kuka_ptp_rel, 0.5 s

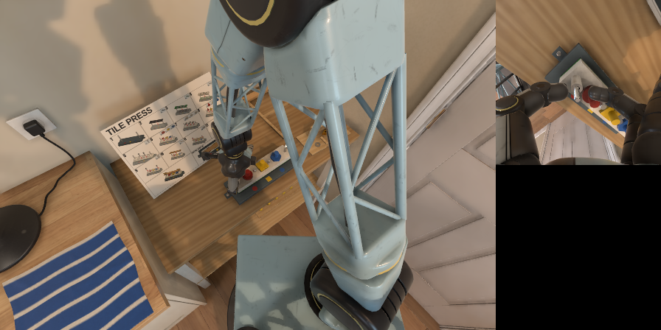R joints -48 24 -12 138 8 16 37, 418 253 891, 7 -1 -100, 99 -13 7, 28, tips 0 -27 158, 30 121 161, 0 24 160, -30 124 157. Torso joints 510. Base. Head 1 59. Camera 9 206 1646, 52 1 -85, 2 -100 0

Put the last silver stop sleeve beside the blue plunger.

PTP_REL {A1 7.68, A2 -6.32, A3 -3.04, A4 -2.56, A5 -2.25, A6 8.47, A7 -8.62}
GRIP(27.8)
SET_index({index_x 0.0, index_y 1.3, index_z -1.1})
